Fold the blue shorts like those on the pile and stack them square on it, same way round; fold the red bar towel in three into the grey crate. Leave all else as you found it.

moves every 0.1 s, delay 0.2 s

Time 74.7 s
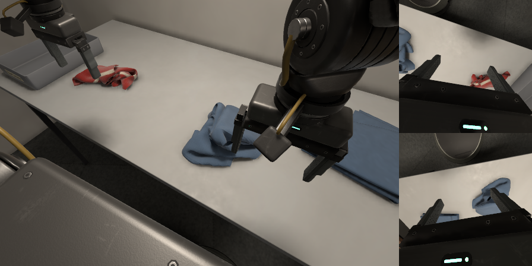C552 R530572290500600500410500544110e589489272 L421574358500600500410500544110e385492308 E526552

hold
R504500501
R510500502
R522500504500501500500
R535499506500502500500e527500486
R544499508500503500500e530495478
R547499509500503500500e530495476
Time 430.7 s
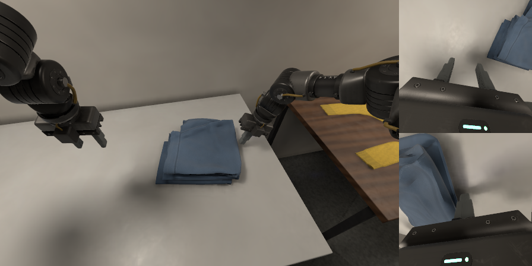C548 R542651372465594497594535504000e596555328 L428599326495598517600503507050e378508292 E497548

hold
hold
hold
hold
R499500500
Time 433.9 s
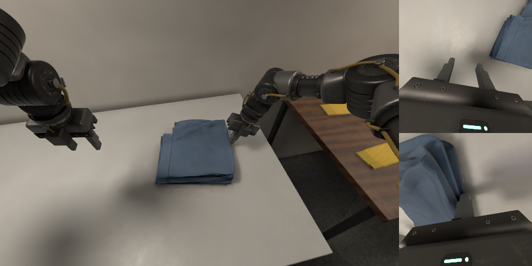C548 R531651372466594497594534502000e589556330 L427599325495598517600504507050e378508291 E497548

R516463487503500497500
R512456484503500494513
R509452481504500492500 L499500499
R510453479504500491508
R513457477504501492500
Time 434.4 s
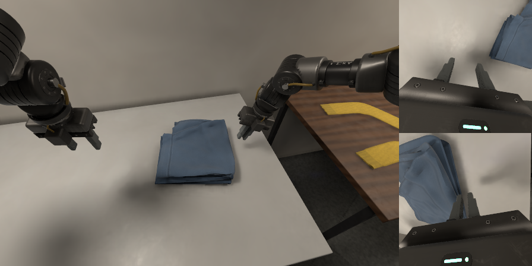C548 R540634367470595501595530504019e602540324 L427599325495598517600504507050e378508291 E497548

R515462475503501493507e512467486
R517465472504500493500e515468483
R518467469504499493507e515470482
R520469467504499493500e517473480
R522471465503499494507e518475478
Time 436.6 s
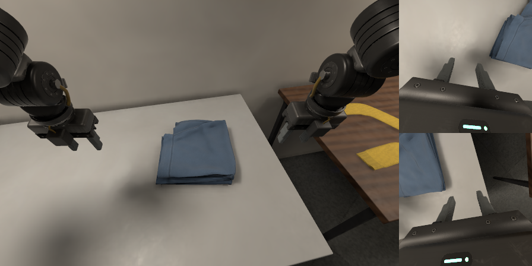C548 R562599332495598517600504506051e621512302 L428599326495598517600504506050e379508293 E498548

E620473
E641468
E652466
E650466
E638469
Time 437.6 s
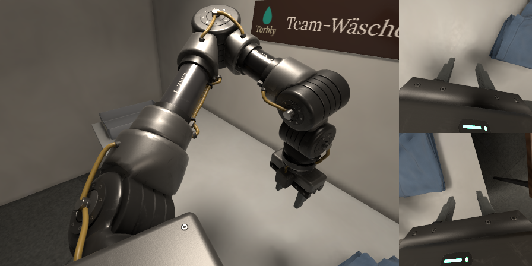C533 R619605207514598511542504409051e612518142 L564605330514598511542504409050e515514363 E566532

hold
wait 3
B500500501
B500500504
B500500510
B500500517
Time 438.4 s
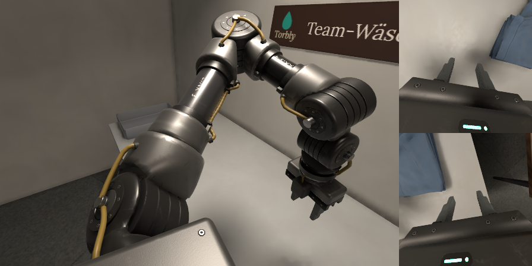C532 R618605203515598510540504408051e610518139 L566605328515598510539504408050e519514363 E568532

B500500524
L499500501 B500500529
R500500501 L499500501 B500500535
B500500541
B500500547
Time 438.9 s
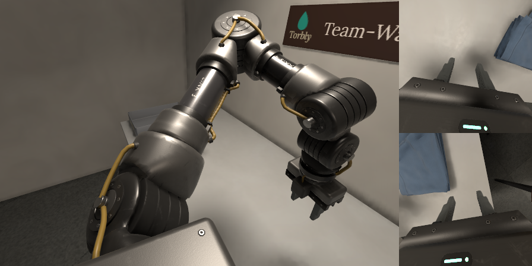C532 R618605203515598510540504408051e610518139 L566605328514598510539504408050e519514363 E568532

B500500552
L499500501 B500500557
R499499501500499500500 B500500562
B500500566
B500500570
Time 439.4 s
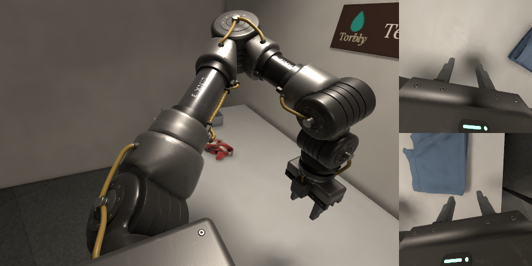C532 R618606204515598510540504408051e610518139 L566605328514598510539504408050e519515363 E568532

R500500500 L499500500500499500500 B500500574
B500500577
B500500581
B500500582
R499500501 B500500584
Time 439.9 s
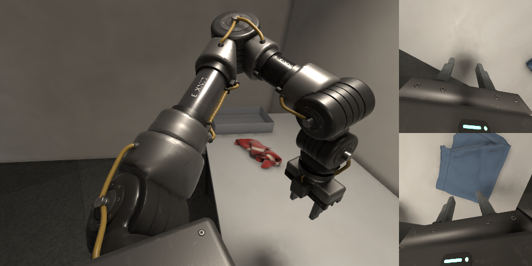C532 R618605204515598510540504409051e613518143 L566606328514598510540504408050e514515364 E568532

B500500585
B500500587
R500499500 B500500588
B500500589
B500500589
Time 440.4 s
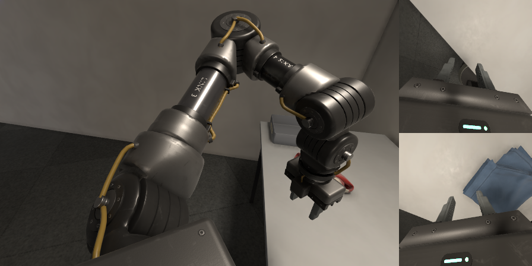C532 R618606204514598510540504409051e613518143 L566606328514598510540504408050e514515364 E568532

B500500587
B500500585
B500500584
B500500582
B500500580
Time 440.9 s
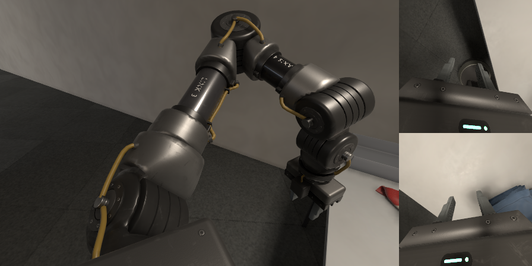C532 R618605204515598510540504409051e610518139 L566606328514598510540504408050e518515363 E568532

B500500576
B500500573
B500500569
B500500566
R499500499 B500500561
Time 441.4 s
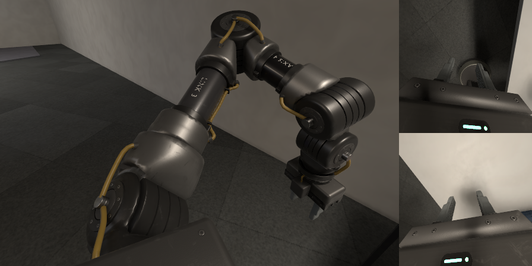C532 R618605204515598510540504409051e610518139 L566606328514598510540504408050e519515363 E568532

B500500555
R500500499 B500500550
L501499499 B500500546
B500500540
R500500499 B500500534
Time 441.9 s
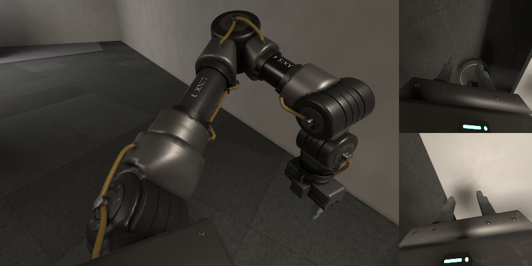C532 R618605204515598510540504409051e610518139 L566606328514598510540504408050e519515363 E568532

B500500527
B500500521
L500500499 B500500515
R500500498 L501500499500501500500 B500500508
B501500503
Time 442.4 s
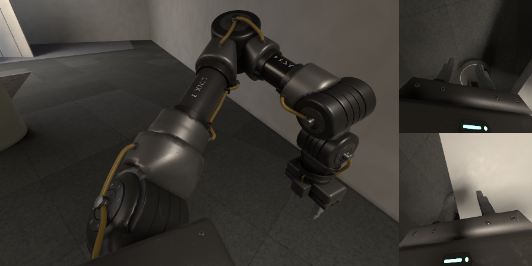C532 R618605204515598510540504409051e610518139 L566605328514598510540504408050e519514363 E568532

R500500499 B504500500
B509500500
R501500501500501501500 B516500500
B522500500
B528500499
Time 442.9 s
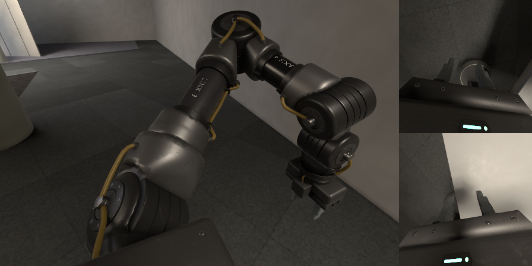C532 R618605203515598510540504409051e612518139 L567605328515598510539504408050e521515364 E568532

B533500499
B538500499
B543500500
B548500500
B552500500
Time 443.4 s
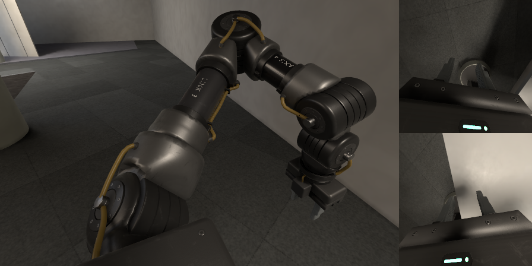C532 R618605203514598510540504408051e610518139 L567605328515598510539504408050e519515363 E568532

B557500499
B561500499
B565500500
B567500500
B569500500
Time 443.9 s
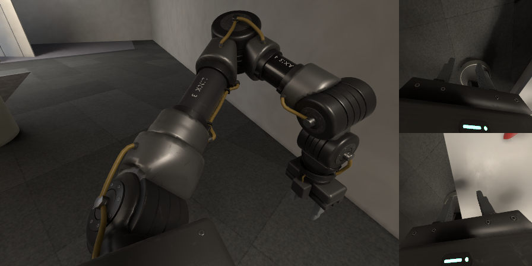C532 R618605203514598510540504408051e611518139 L567605328515598510539504408050e519515363 E568532

B572500499
B574500500
B575500500
B575500500
B577500499
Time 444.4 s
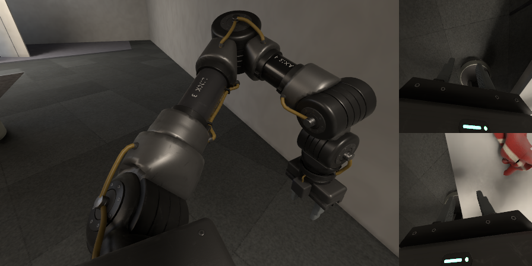C532 R618605203514598510540504408051e614518140 L566605328515598510539504408050e522515365 E568532

B576500499
B576500499
B575500500
B573500500
B572500500
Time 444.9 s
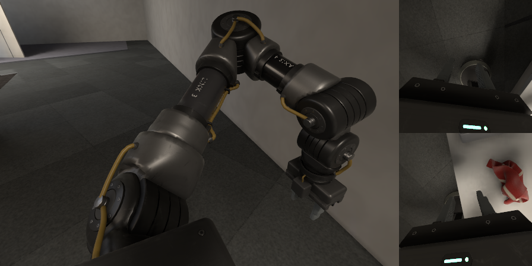C532 R618605203514598510540504408051e614518140 L566605328515598510539504408050e522515365 E568532

B570500499
B567500499
B564500499
B560500500
B556500500
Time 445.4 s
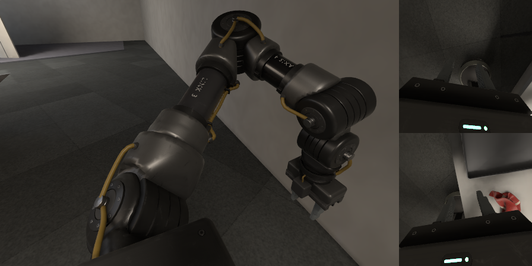C532 R618605203514599510540504408051e613518139 L566606328514598510539504408050e521515364 E568532

B552500500
B548500500
B543500500
B538500500
B532500500
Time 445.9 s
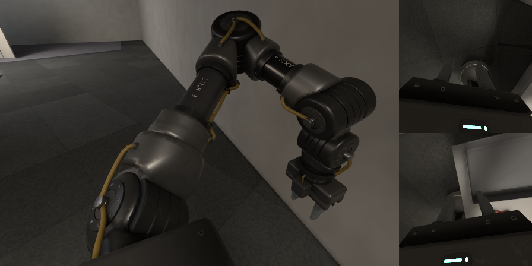C532 R618605203514599510540504408051e612518139 L566606328514598510539504408050e521515364 E568532

B527500500
B520500499
L498499499 B515500499
B509500500
hold
